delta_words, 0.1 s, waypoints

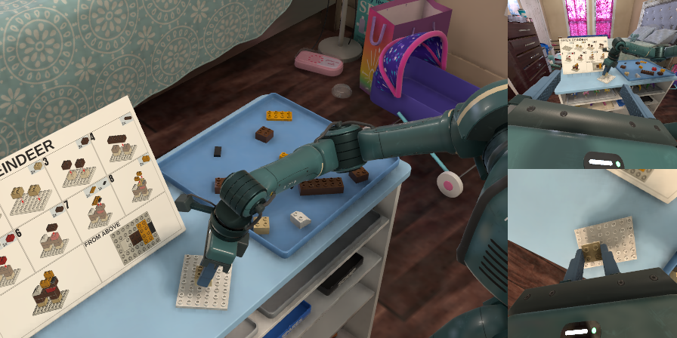R -72 975 855, -32 95 1, 6 1 100, 30. L 127 773 447, -61 7 79, 77 24 58, 110. Base. Camera 1039, 1 65 76, 100 -2 0

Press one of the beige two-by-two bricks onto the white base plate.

R left 2 down 12 near 2 tipaway 0 close 30 L right 0 B500500500
